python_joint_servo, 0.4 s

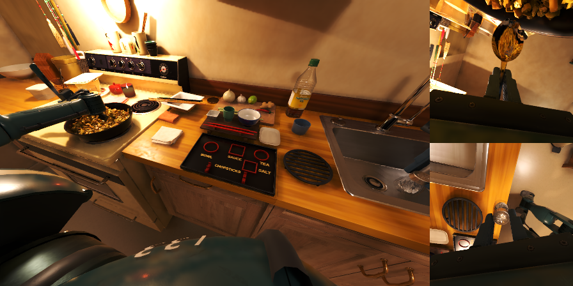R joints 139 60 -125 110 -66 90 108, 404 -299 187, 1 0 -100, -91 -42 -1, 28. L joints 68 86 -78 85 8 -82 -69, 402 766 161, 9 98 -17, -98 6 -20, 8. Torso joints 402. Base. Head 20 42. Camera 108 29 421, 70 25 -67, 34 -94 0
right.servo_j([2.427, 1.052, -2.188, 1.921, -1.157, 1.579, 1.883])
right.gripper.move(0.028)
left.servo_j([1.188, 1.506, -1.367, 1.491, 0.142, -1.435, -1.208])
left.gripper.move(0.008)
torso.move(0.402)
base.move(0.000, 0.000, 0.000)
head.move(0.350, 0.735)

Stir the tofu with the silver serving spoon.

right.gripper.move(0.019)
left.servo_j([1.160, 1.505, -1.383, 1.478, 0.137, -1.422, -1.163])
left.gripper.move(0.000)
